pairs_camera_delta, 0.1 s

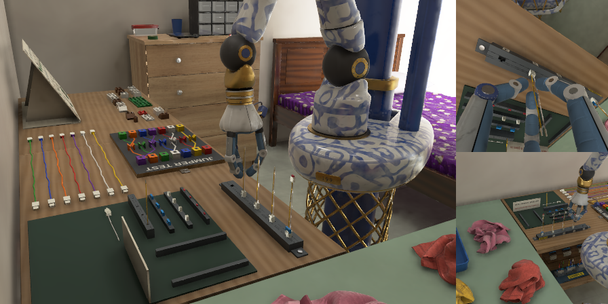R 33 40 898, 5 96 26, 42 22 -88, 12, tips 0 -14 146, 12 7 147, -13 7 147. Camera 430, 1 -93 -36

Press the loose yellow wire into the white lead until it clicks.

position x=+1 y=+15 z=+2 rotation rx=+2.9 ry=-1.1 rz=+1.5 grip=+3 thumb thumb_x=+0 thumb_y=-2 thumb_z=+0 index index_x=+2 index_y=+1 index_z=+0 middle middle_x=-1 middle_y=+1 middle_z=+0
